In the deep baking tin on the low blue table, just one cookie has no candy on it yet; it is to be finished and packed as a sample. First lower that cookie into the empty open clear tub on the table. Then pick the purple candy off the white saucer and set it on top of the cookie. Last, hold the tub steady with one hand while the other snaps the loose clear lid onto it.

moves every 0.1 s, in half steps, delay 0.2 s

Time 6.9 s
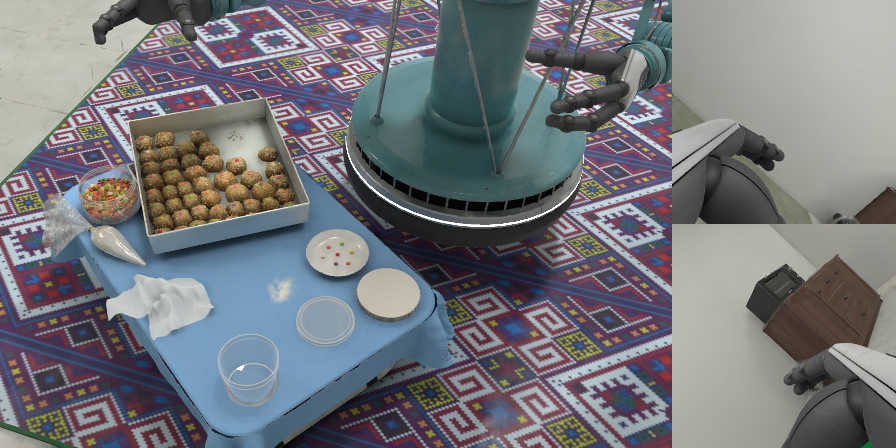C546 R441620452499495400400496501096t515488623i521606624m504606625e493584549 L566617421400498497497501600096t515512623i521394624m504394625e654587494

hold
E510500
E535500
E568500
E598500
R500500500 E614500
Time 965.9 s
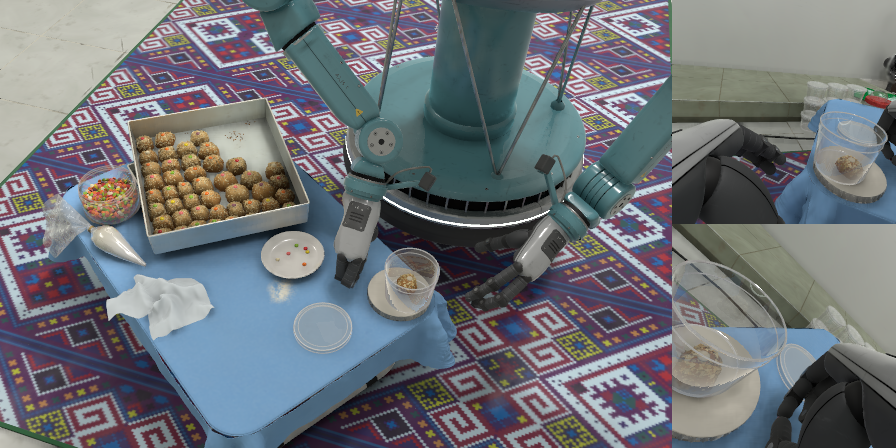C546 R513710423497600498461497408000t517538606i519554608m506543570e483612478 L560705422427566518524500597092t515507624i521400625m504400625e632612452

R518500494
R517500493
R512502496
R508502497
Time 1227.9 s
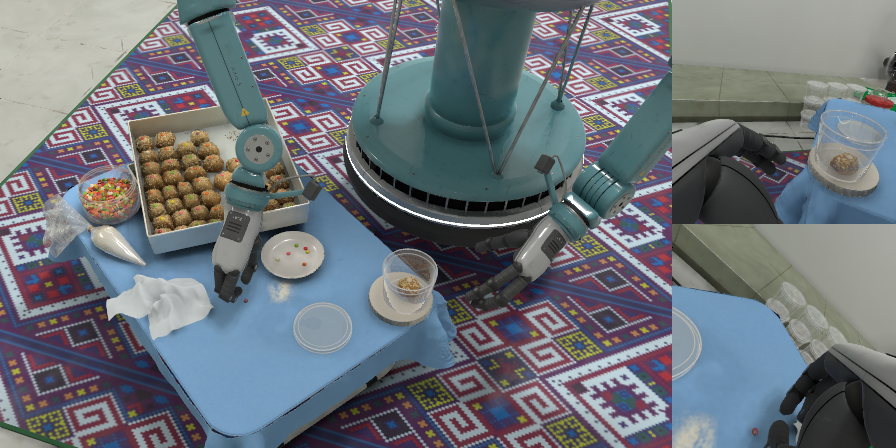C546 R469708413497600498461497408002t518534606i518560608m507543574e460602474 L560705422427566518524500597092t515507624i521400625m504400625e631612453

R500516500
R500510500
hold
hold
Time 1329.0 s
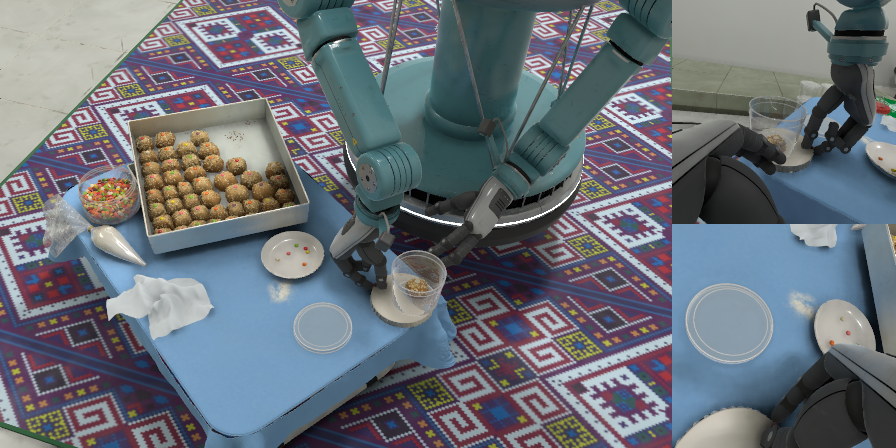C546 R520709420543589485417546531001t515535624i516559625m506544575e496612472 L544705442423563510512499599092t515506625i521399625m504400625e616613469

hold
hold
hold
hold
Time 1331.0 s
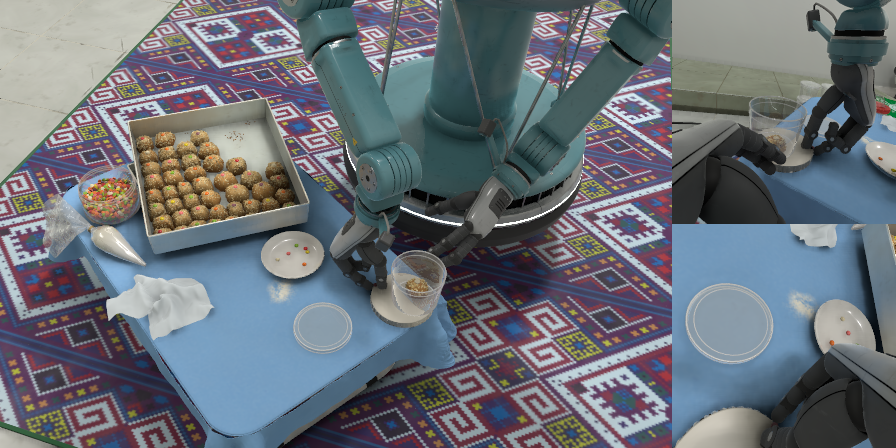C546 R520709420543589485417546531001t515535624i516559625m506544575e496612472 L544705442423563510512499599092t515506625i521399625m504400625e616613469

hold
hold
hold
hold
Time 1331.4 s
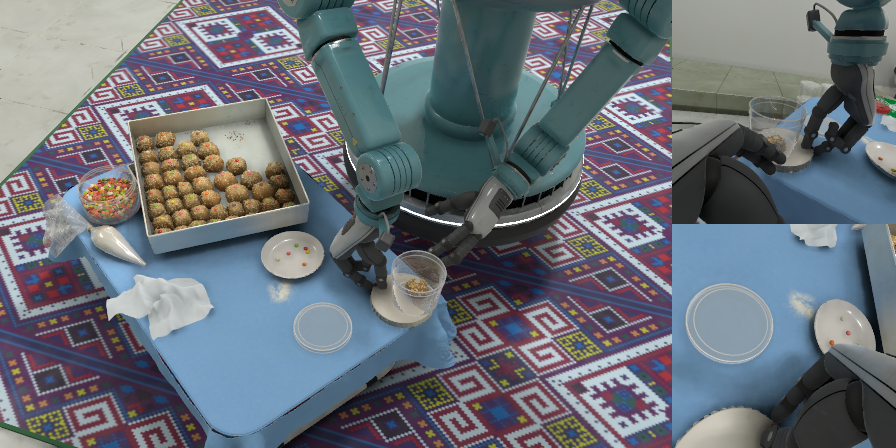C546 R520709420543589485417546531001t515535624i516559625m506544575e496612472 L544705442423563510512499599092t515506625i521399625m504400625e616613469

hold
hold
hold
hold
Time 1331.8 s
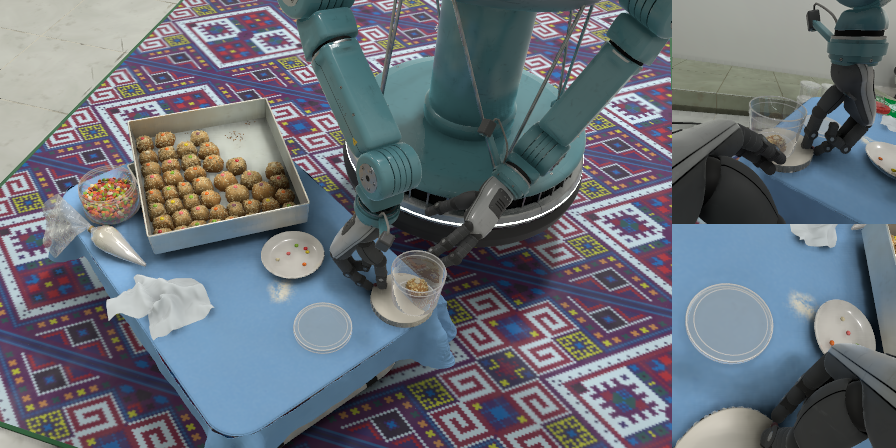C546 R520709420543589485417546531001t515535624i516558625m506544575e496612472 L544705442423563510512499599092t515506625i521399625m504400625e616613469

hold
hold
hold
hold
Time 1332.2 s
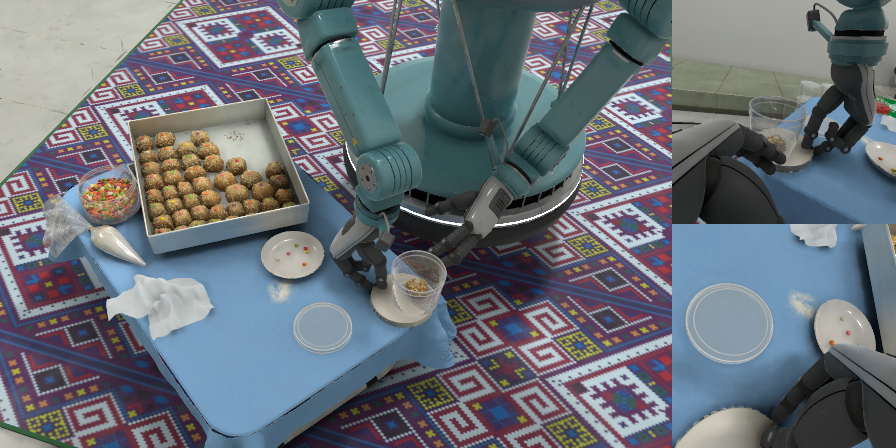C546 R520709420543589485417546531001t515535624i516558625m506544575e496612472 L544705442423563510512499599092t515506625i521399625m504400625e616613469

hold
hold
hold
hold
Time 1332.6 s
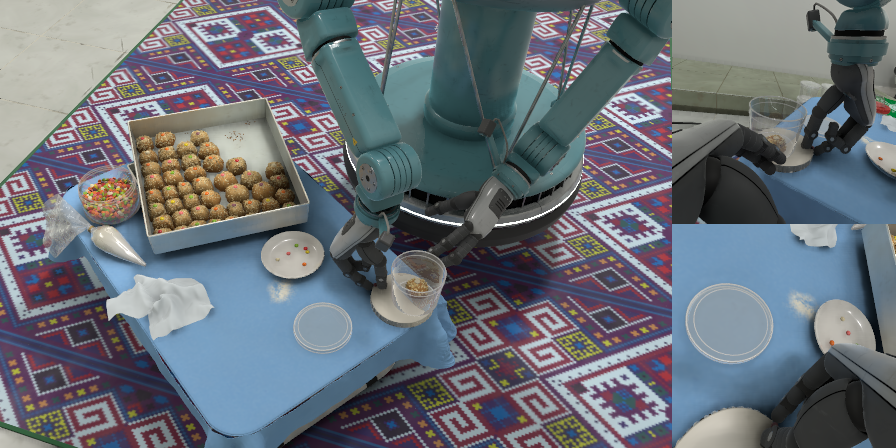C546 R520709420543589485417546531001t515535624i516558625m506544575e496612472 L544705442423563510512499599092t515506625i521399625m504400625e616613469

hold
hold
hold
hold
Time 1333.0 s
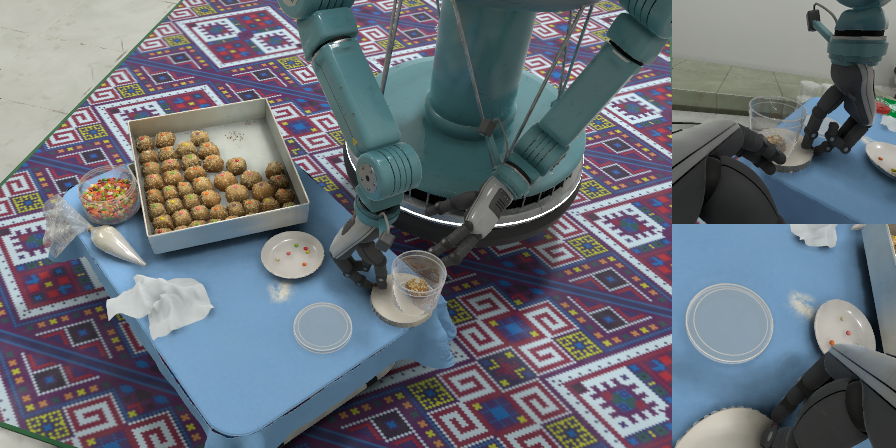C546 R520709420543589485417546531001t515535624i516558625m506544575e496612472 L544705442423563510512499599092t515506625i521399625m504400625e616613469

hold
hold
hold
hold
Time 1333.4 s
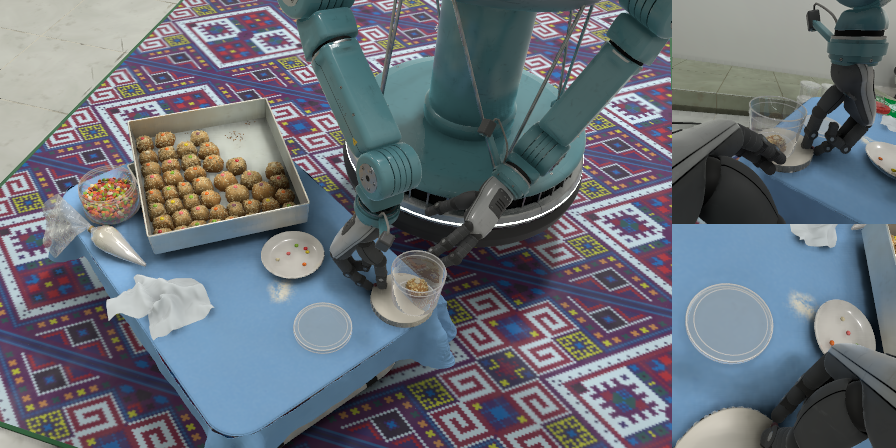C546 R520709420543589485417546531001t515535624i516558625m506544575e496612472 L544705442423563510512499599092t515506625i521399625m504400625e616613469

hold
hold
hold
hold
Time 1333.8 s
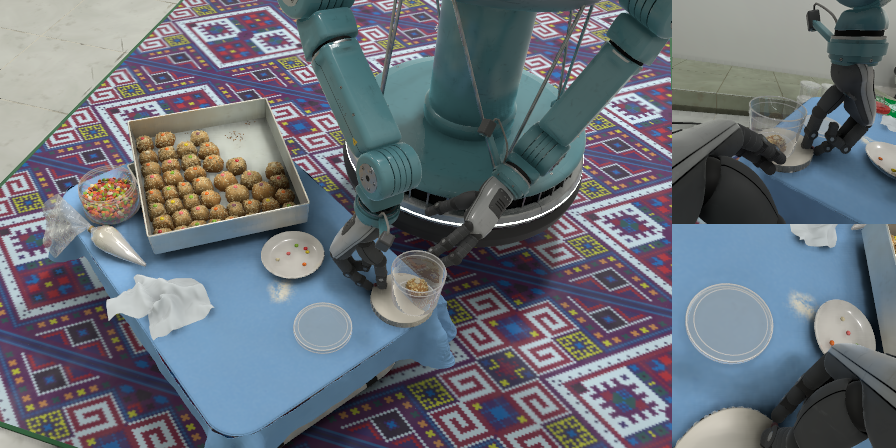C546 R520709420543589485417546531001t515535624i516559625m506544575e496612472 L544705442423563510512499599092t515506625i521399625m504400625e616613469

hold
hold
hold
hold
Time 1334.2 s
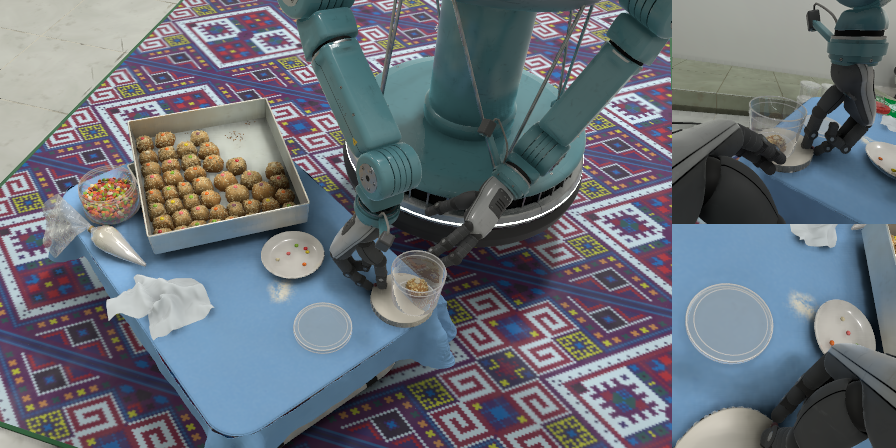C546 R520709420543589485417546531001t515535624i516559625m506544575e496612472 L544705442423563510512499599092t515506625i521399625m504400625e616613469

hold
hold
hold
hold
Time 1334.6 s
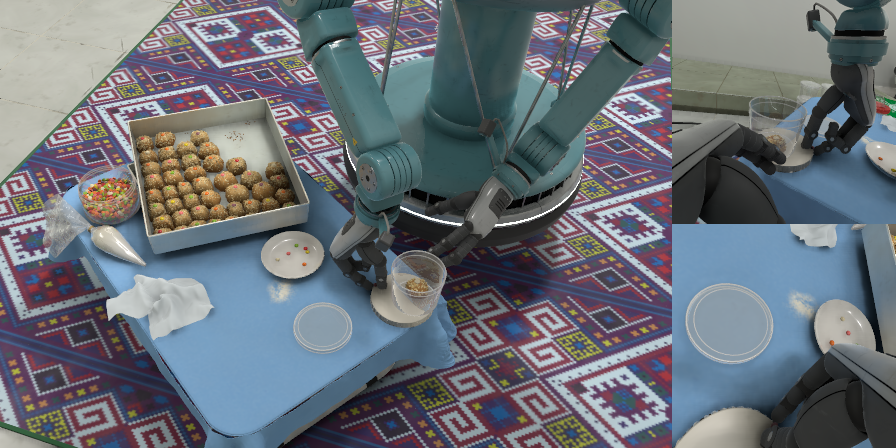C546 R520709420543589485417546531001t515535624i516558625m506544575e496612472 L544705442423563510512499599092t515506625i521399625m504400625e616613469

hold
hold
R501498502
hold
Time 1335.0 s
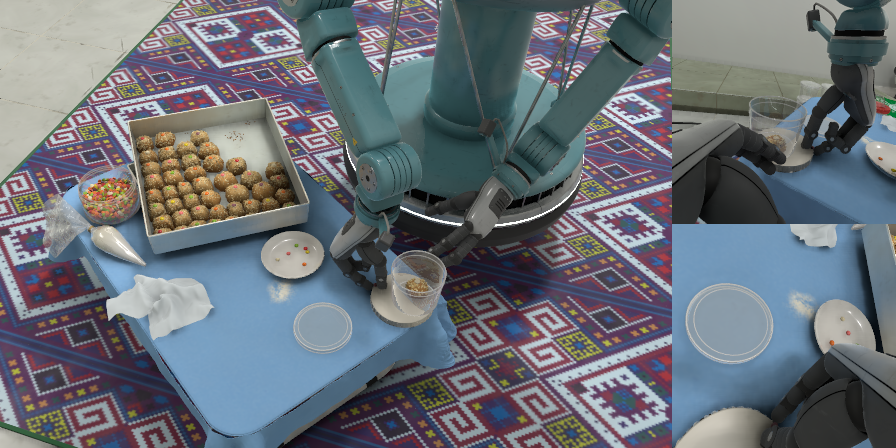C546 R520709420543589485417546531001t515535624i516559625m506544575e496612472 L544705442423563510512499599092t515506625i521399625m504400625e616613469

R498500501
hold
hold
hold
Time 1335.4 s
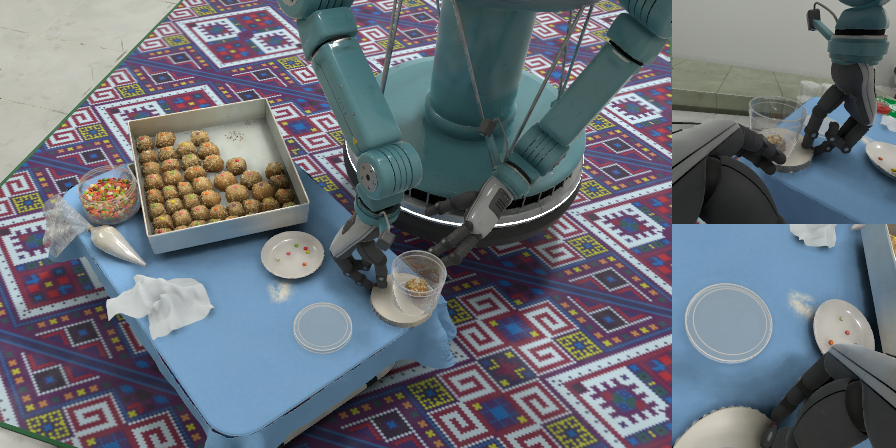C546 R519709420543589485417546531001t515535624i516559625m506544575e496612473 L544705442423563510512499599092t515506625i521399625m504400625e616613469

hold
hold
hold
hold
hold
hold
hold
hold
hold
hold
hold
hold
hold
hold
R500500497
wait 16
R501500502
hold
hold
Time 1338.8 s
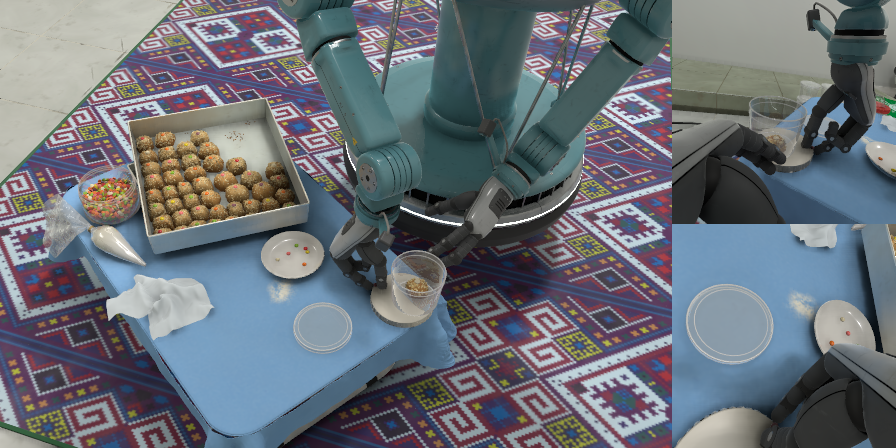C546 R520709420543589485417546531001t515535624i516559625m506544575e496612472 L544705442423563510512499599092t515506625i521399625m504400625e616613469

hold
Rt500502500
Rt500503500i500499500m500500498
Rt500502500m500499500
Rt500502499m500500499
Rt500502499i500499499m500500499
Ri500499500m500500498
hold
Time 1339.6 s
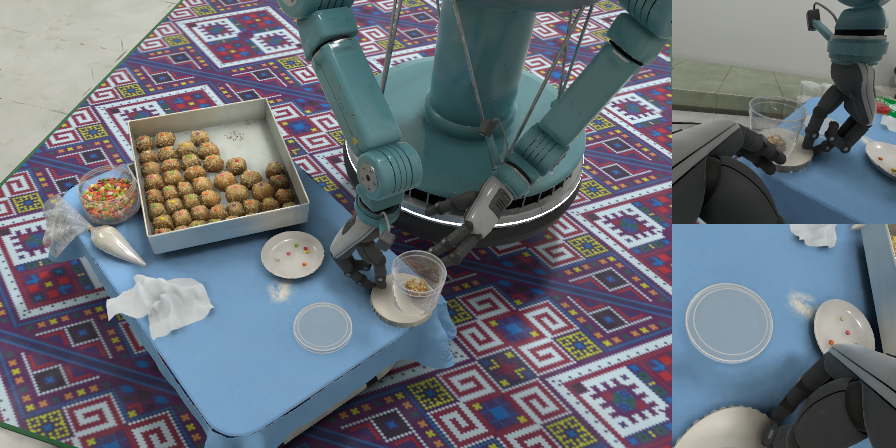C546 R520709420543589485417546531000t515538624i516558625m506544574e496612472 L544705442423563510512499599092t515506625i521399625m504400625e616613469

hold
Rm500500499
hold
hold
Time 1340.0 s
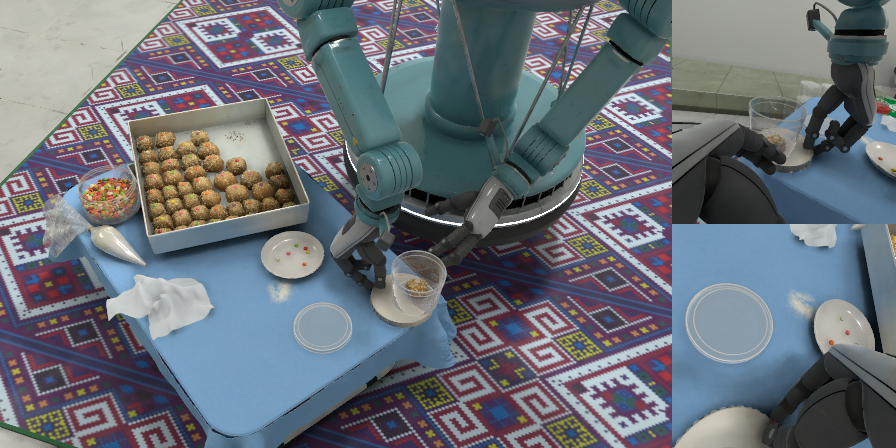C546 R520709420543589485417546531000t515538624i516557625m506543572e496612472 L544705442423563510512499599092t515506625i521399625m504400625e616613469

hold
hold
Rt500501500
Rm500500499
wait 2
R498500501498500501500i500499500
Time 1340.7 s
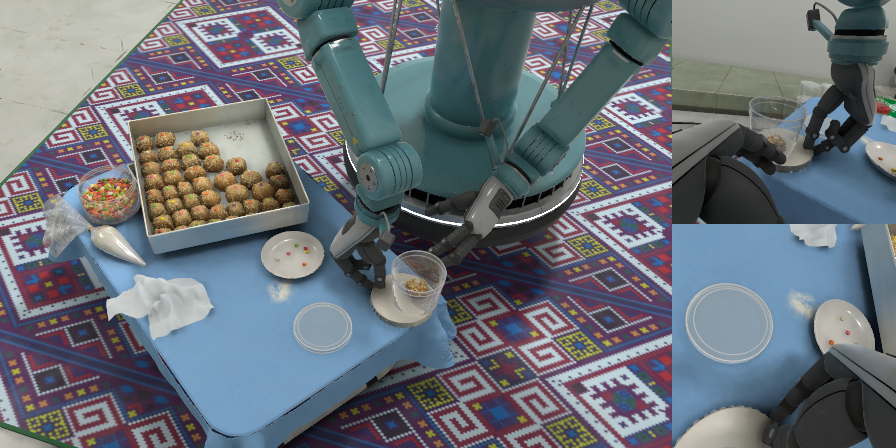C546 R520709420543589485417546531000t515538624i516557625m506544571e496612472 L544705442423563510512499599092t515506625i521399625m504400625e616613469

R498498501
Rt500502500
R500496500i500498499
R498494501
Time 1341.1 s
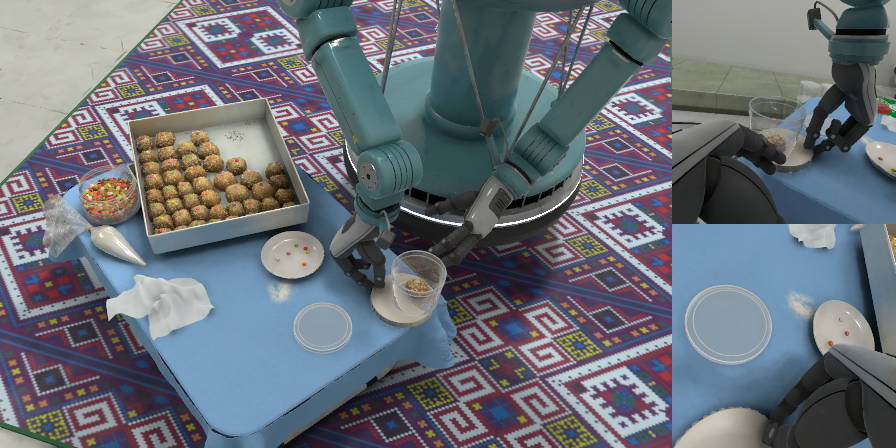C546 R519709420542589484416545531000t515539624i516557626m507544571e496612473 L544705442423563510512499599092t515506625i521399625m504400625e616613469

hold
R498498501
hold
Rt500502499
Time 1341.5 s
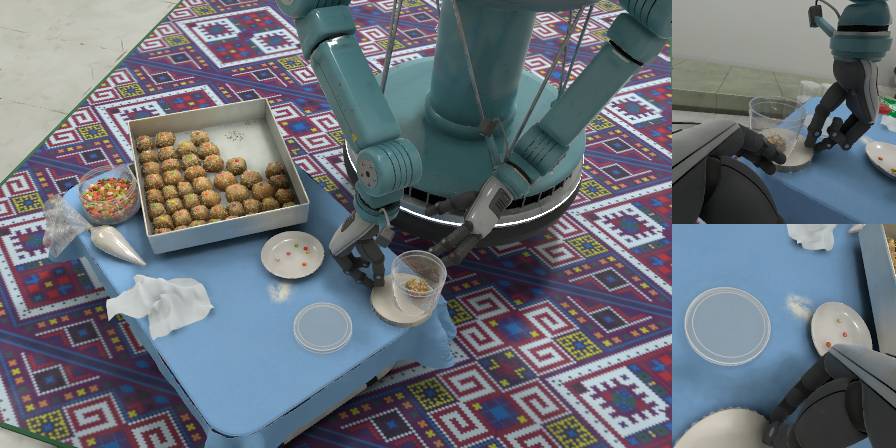C546 R519708420543589484416545531000t515539624i516556625m507544571e495612474 L544705442423563510512499599092t515506625i521399625m504400625e616613469

hold
hold
R497492500500496500500
R496482501500490500500
R491470501500482500500
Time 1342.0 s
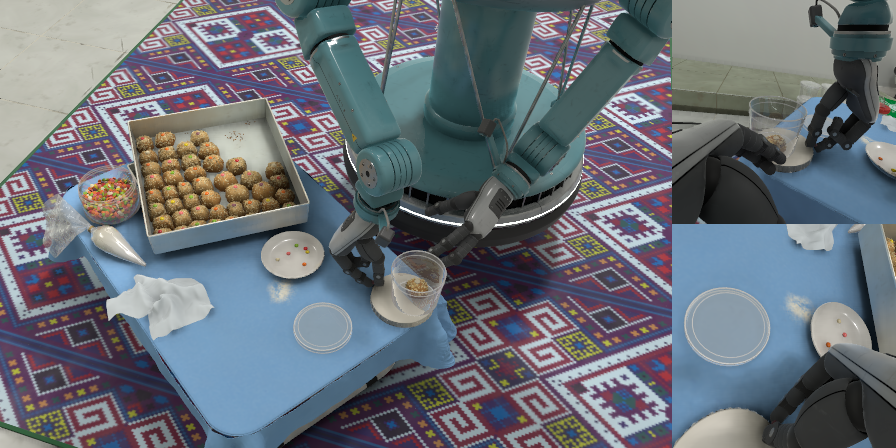C546 R519708420543589484416545530000t515539624i516557625m507544571e495612474 L544705442423563510512499599092t515506625i521399625m504400625e616613469

R490462503501476502500e461498514
R488456501500472503500
R490456500501468504500
R496464501501466504500
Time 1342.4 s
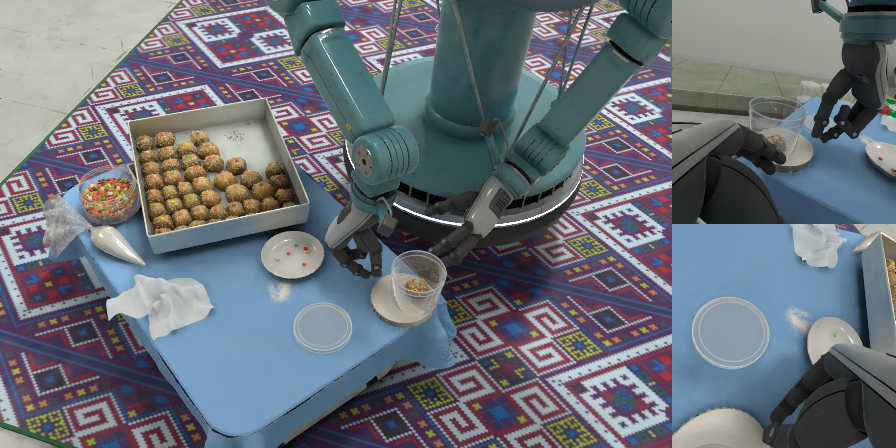C546 R517701421543590490412544518000t515539624i516557625m507544571e488612477 L544705442423563510512499599092t515506625i521399625m504400625e616613469

R499472498500466503500
R502476499500466503500
R505478496501464504500
R505480496499464506500
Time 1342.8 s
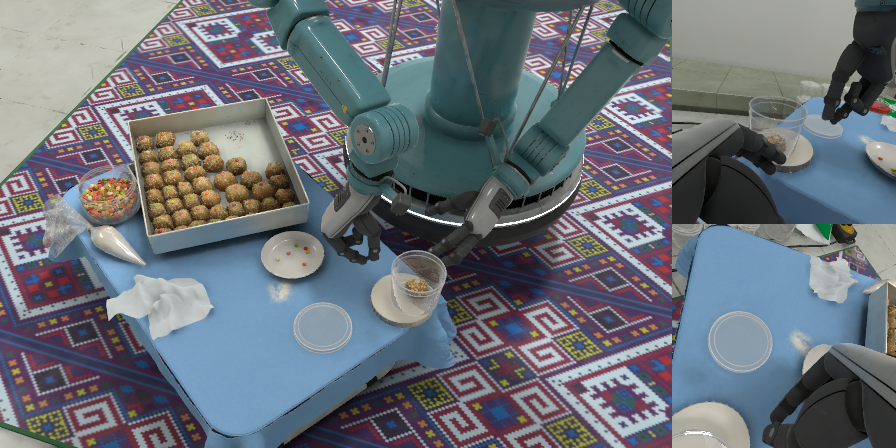C546 R516694421542591501409542496000t515539624i516557625m507544571e482611478 L544705442423563510512499599092t515506625i521399625m504400625e616613469

R504482495498466504500e479492488
R505484496500466503500
R505486496500466503500
R509488496497466502500
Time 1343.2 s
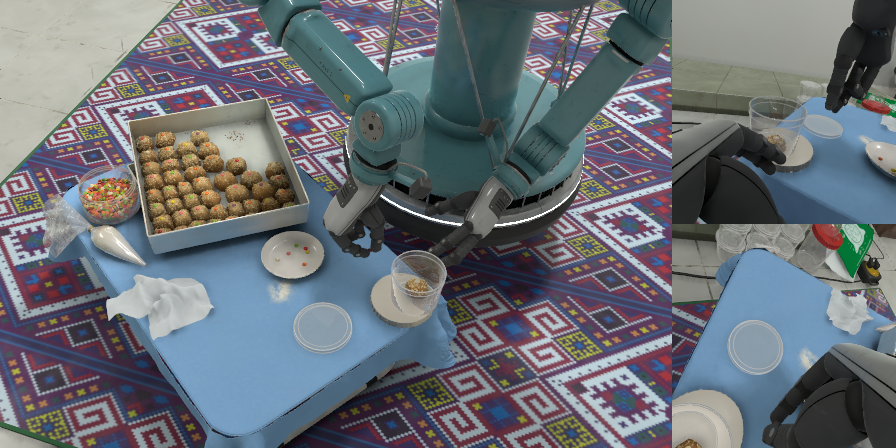C546 R517690420537592511412539473000t515539624i516557625m507544571e478610476 L544705442423563510512499599092t515506625i521399625m504400625e616613469

R510492497497466502500
R510494497497466502500
R512496496496466501500
R513498498496466501500
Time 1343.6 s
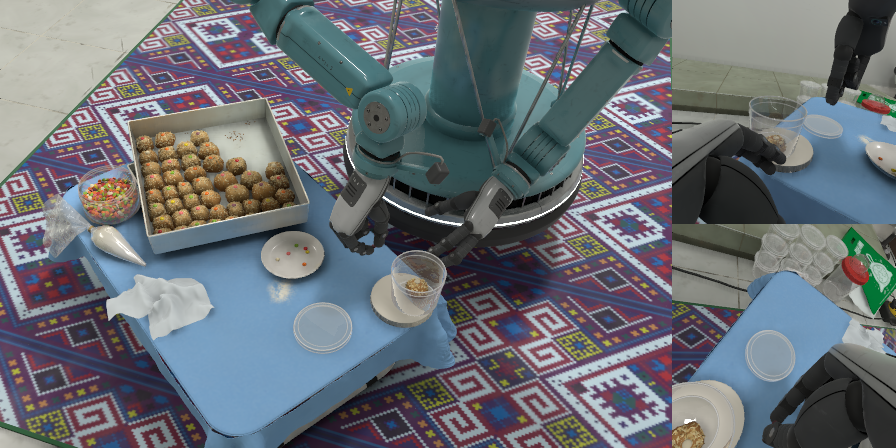C546 R519687420532593518421536451000t515539624i516557625m507544571e476609475 L544705442423563510512499599092t515506625i521399625m504400625e616613469

R513500498496466501500
R512500496496466501500e488494487
R514498495496466501500e487492485
R513498498496466501500
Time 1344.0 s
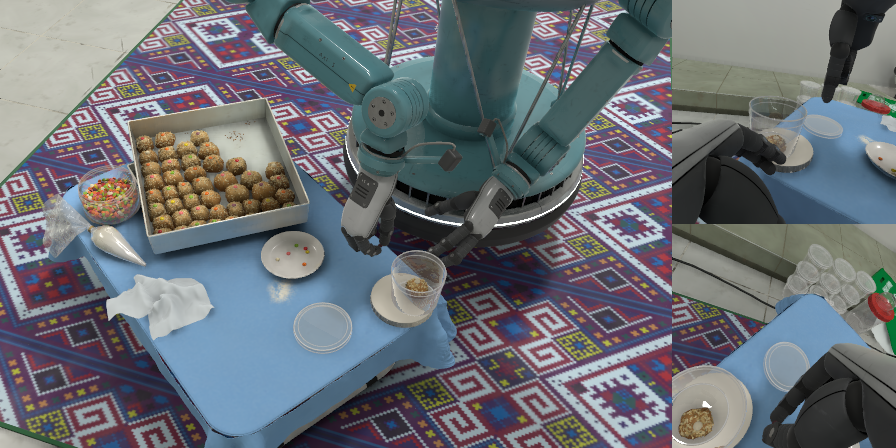C546 R521687420526594522436534431000t515539624i516557625m507544571e474608473 L544705442423563510512499599092t515506625i521399625m504400625e616613469

R513498498496466501500
R513500498496464501500
R512498496496466501500
R513498498496466501500
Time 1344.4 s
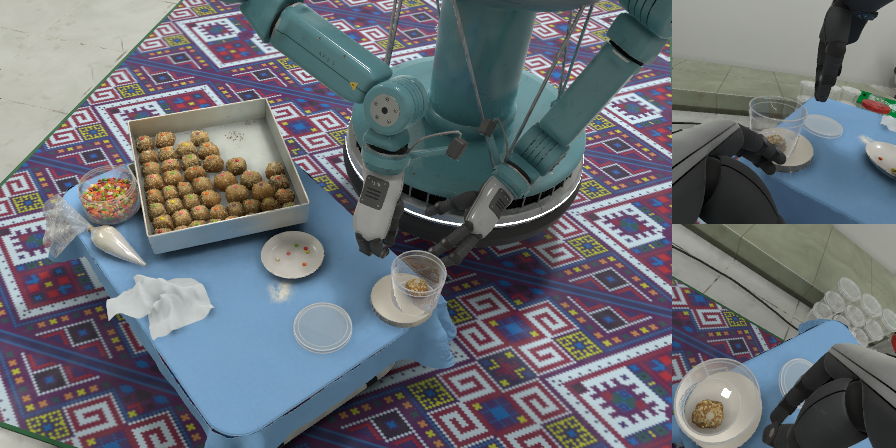C546 R524687419519595525455531416000t515539624i516557625m507544571e472607471 L544705442423563510512499599092t515506625i521399625m504400625e616613469

R513498498497466500500
R513500498497466500500
R515500497496466501500e491490481
R516502498494466499500
